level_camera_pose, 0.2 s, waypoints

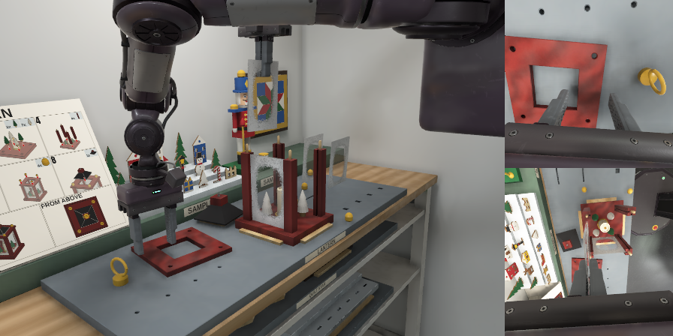R 24 30 930, -4 100 -5, 76 0 -65, 2. L -196 335 734, 0 100 0, -76 0 -65, 58. Base. Camera 391, -1 26 97, 100 3 0
R506507483496600495576500435002 L451584433500600500424500435058 B500500500

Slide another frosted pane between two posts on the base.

R506511483496600495576500435000
